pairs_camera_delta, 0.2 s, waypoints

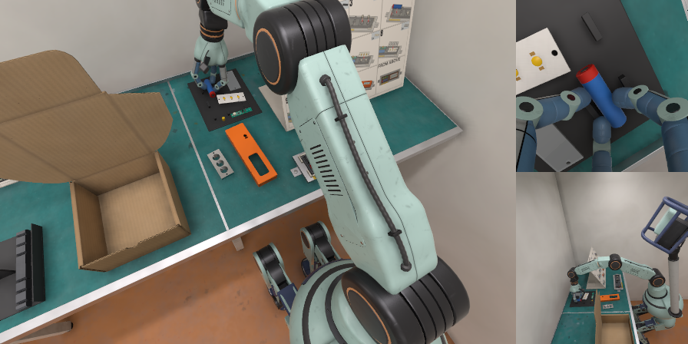R -147 -272 728, -19 52 83, -79 -58 18, 24, tips 0 -20 146, 17 10 146, -18 10 146. Base. Head -25 63. Camera 547, 0 -45 -89

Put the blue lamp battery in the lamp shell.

position x=+0 y=-5 z=-10 rotation rx=+0.0 ry=+0.0 rz=+0.0 grip=-17 thumb thumb_x=+0 thumb_y=+3 thumb_z=-1 index index_x=-5 index_y=-3 index_z=-2 middle middle_x=+5 middle_y=-2 middle_z=-2 | base forward=+0 left=+0 turn_left=+0.0
